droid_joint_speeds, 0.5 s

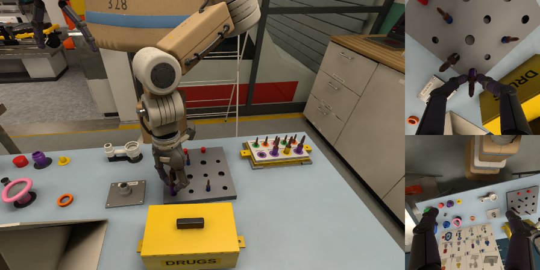R joints 130 17 -99 123 -71 33 109, 282 -132 347, 0 0 -100, 0 100 0, 126, tips 0 -74 146, 0 74 147. L joints 82 6 -115 56 -63 7 24, 458 170 59, 0 0 -100, 49 87 0, 14, tips 0 15 146, 0 -16 147. Torso joints 639. Base. Camera 786 295 505, -77 -11 -63, -15 99 1

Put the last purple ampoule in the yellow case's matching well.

[0.00, 0.00, 0.00, 0.00, 0.00, 0.00, 0.00, 0.00, 0.000, 0.000, 0.000, 0.000, 0.000, 0.000, 0.27, 0.50, 0.21, 0.86, -0.25, -0.15, 0.26, 1.00, 0.000, -0.013, -0.006, 0.000, 0.018, -0.008, 0.000, 0.000, 0.000, 0.000]
